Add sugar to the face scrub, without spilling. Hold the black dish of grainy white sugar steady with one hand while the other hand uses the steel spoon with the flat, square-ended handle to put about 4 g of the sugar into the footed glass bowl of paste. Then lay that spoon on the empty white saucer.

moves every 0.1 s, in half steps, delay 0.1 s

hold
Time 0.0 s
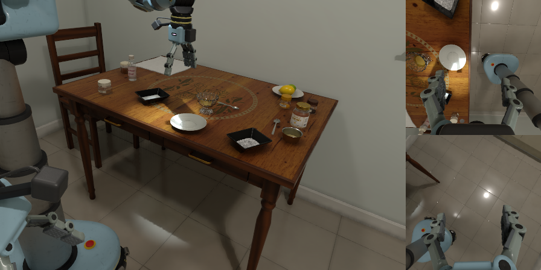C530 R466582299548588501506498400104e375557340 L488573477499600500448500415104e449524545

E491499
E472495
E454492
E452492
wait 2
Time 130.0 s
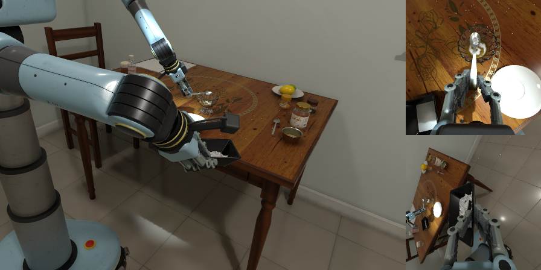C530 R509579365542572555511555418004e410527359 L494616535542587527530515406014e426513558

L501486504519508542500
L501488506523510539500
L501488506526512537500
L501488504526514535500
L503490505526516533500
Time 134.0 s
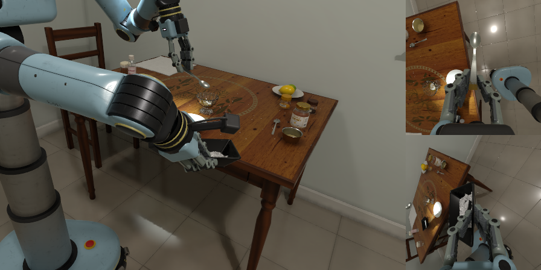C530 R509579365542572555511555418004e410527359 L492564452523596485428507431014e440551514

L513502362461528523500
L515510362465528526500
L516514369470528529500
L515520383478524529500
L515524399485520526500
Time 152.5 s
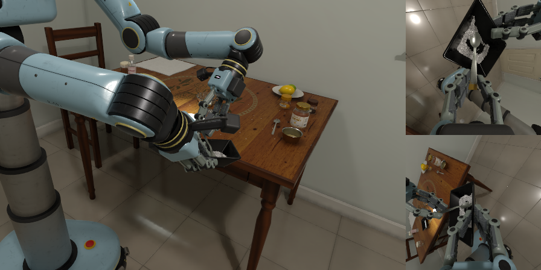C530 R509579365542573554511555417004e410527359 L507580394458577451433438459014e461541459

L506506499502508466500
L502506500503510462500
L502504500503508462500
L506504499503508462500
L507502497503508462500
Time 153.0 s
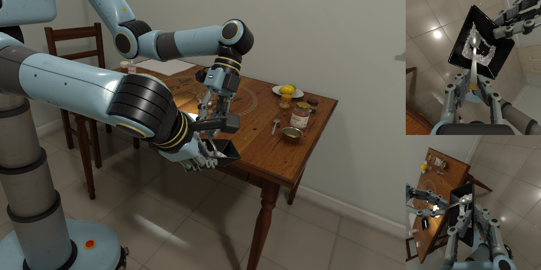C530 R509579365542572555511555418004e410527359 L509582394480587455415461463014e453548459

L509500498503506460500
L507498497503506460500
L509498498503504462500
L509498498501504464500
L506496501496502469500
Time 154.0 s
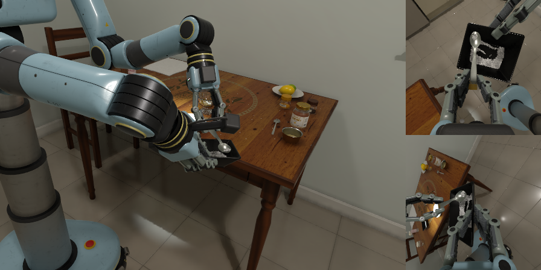C530 R509579365542572555511555418004e410527359 L511579395520583447405503468014e436558465

hold
hold
hold
hold
hold
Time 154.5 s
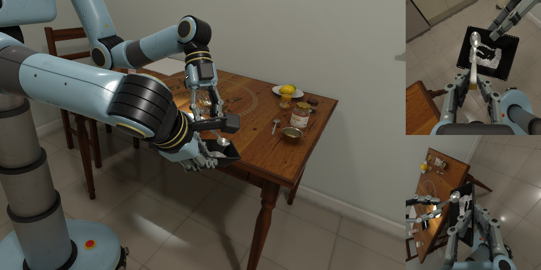C530 R509579365542573554511555417004e410527359 L510579395521581445406502467014e435559467

L499498504498500498500
L499500508497498495500
L495502513494496491500
L495502517492494488500
L493502525491490484500
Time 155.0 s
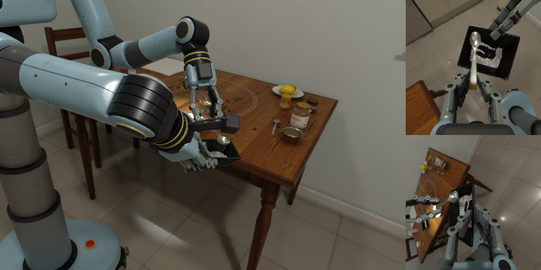C530 R509579365542572555511555418004e410527359 L510579397525578443406505465014e432561471

L491502537491486482500
L485502560491480484500
L480502584494476489500
L477506602497472493500
L476510609498468498500
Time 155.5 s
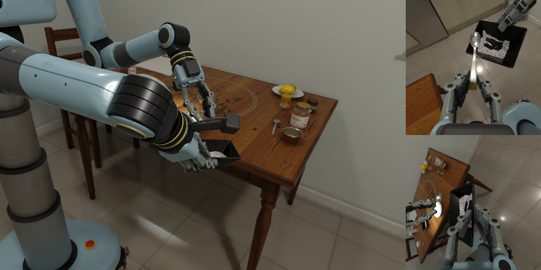C530 R509579364542572555511555418004e410527359 L508580409542570443413513452014e422564485

L477516612500466502500
L478518610501466504500
L480522610503468505500
L480524608503468507500
L480526608501466506500
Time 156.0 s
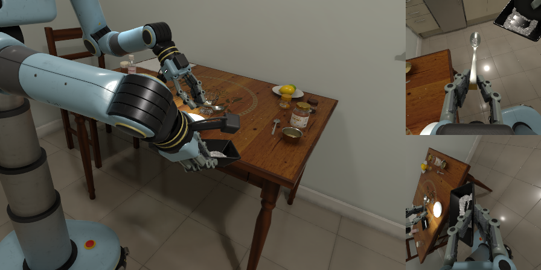C530 R509579365542572555511555418004e410527359 L502584440556571458431512428014e413556520

L480528606501466506500
L483530605501466506500
L485530603501466506500
L485532601501466506500
L485532601501466506500
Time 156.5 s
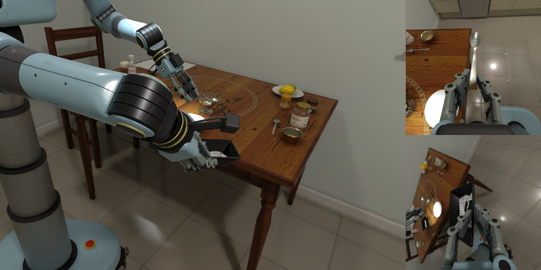C530 R509579365542572555511555418004e410527359 L498590464561574474452509413014e413542540

L488534599499466506500
L490534600499468506500
L492534598499468506500
L492534598499466506500
L494536597499466504500
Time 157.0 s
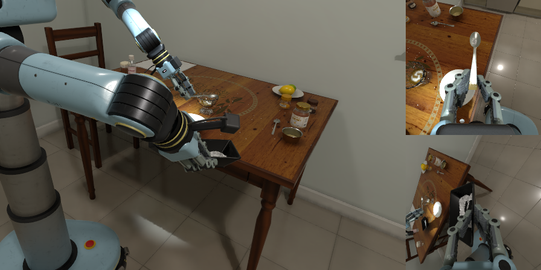C530 R509579365542573554511555418004e410527359 L495600491562578492480506402014e419520556

L494536597500466502500
L496538597500466500500
L497538595500466500500
L498534587500468500500
L500528579502472500500
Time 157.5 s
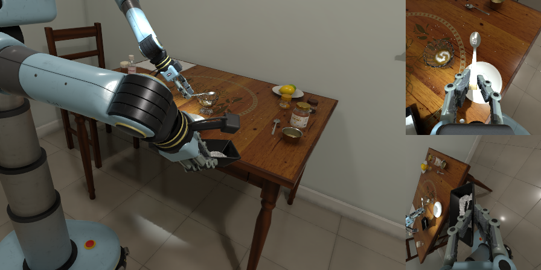C530 R509579365542573554511555417004e410527359 L495609513561579508507505400014e420515558

L499524569502476500500
L501520559500480500500
L501516549500482500500
L501512539500486500500
L499508528500490500500
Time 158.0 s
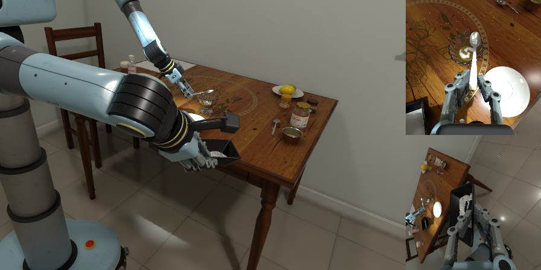C530 R509579365542573554511555417004e410527359 L495615530558579520527505404014e420515558

L501504518500494500500
L501502508
hold
hold
hold
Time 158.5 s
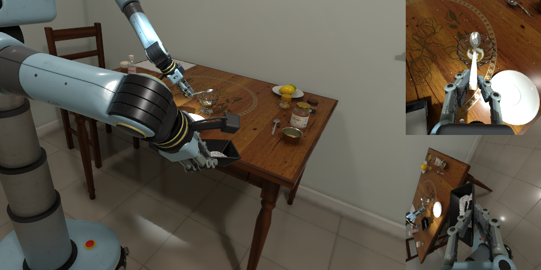C530 R509579365542573554511555417004e410527359 L496616535557579523532505405014e420516558

hold
hold
hold
hold
L496496499502500509500
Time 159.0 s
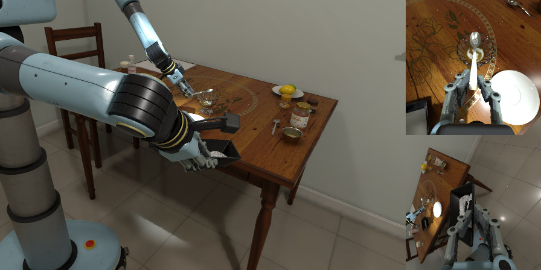C530 R509579365542573554511555417004e410527359 L496616535557579523532505405014e420516558

L494494499507500520500
L494492501508500532500
L496492501511500539500
L495490503514502543500
L495488503516504544500
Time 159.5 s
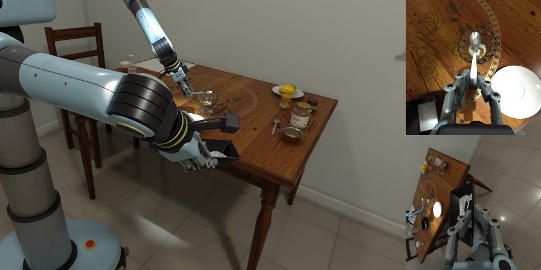C530 R509579365542573554511555417004e410527359 L495615535541587528530516406014e426512558

L497486506519506542500
L499488506523508539500
L499490504526510537500
L501490504526514535500
L503488507528516534500
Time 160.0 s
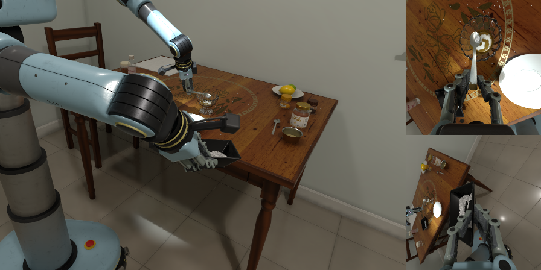C530 R509579365542573554511555417004e410527359 L494612536512590543514541410014e430523551

L503488507528518534500
L505490505529518532500
L505488505529520532500
L505488505529522530500
L505486505529524528500
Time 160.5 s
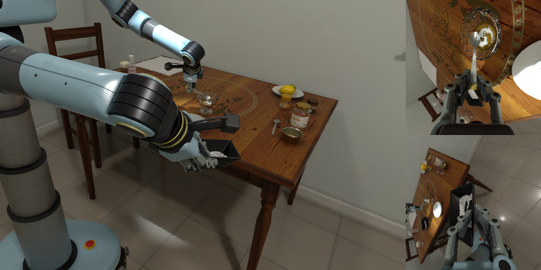C530 R509579365542573554511555417004e410527359 L496609538495577564482562424014e432542534

L507486505530526526500
L509486506528526525500
L509486506528526524500
L507488505527526521500
L506490503519522516500
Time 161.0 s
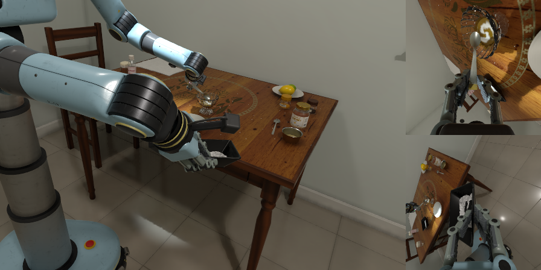C530 R509579365542573554511555417004e410527359 L498606539496558582453571447014e431550522

L504492503514516511500
hold
hold
hold
L498494500496498497500
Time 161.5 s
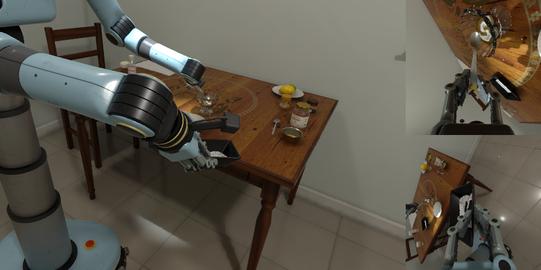C530 R509579365542573554511555417004e410527359 L499605539500551586444571458014e430552520

L494486497491494492500
L488476490484490485500
L482472478478484478500
L476474465471480472500
L471480456467478471500
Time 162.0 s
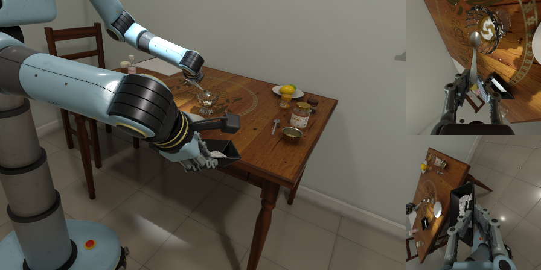C530 R509579365542573555511555418004e410527359 L497601537500559581453572448014e429548527

L469490448464478473500
L468500443462480473500
L468510443460482472500
L468518443458484474500
L470526444458486476500
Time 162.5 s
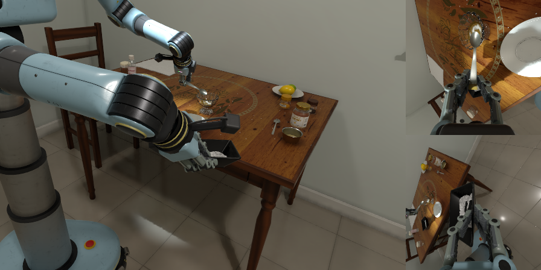C530 R509579365542572555511555418004e410527359 L489600523507582557484557420014e427535543

L471532446456486476500
L473538448456488476500
L475544451454490475500
L477552457453492477500
L479556461453494477500
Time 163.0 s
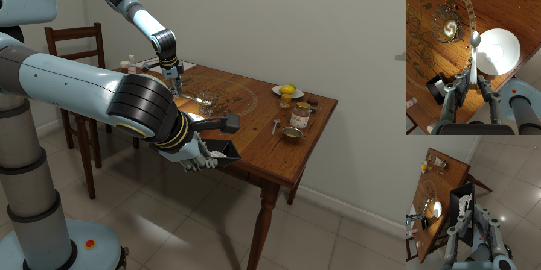C530 R509579365542572555511555418004e410527359 L482609510521594525502525403014e422524553

L483558470461496481500
L486558477468496486500
L492550486481498492500
L495536493
L499518496
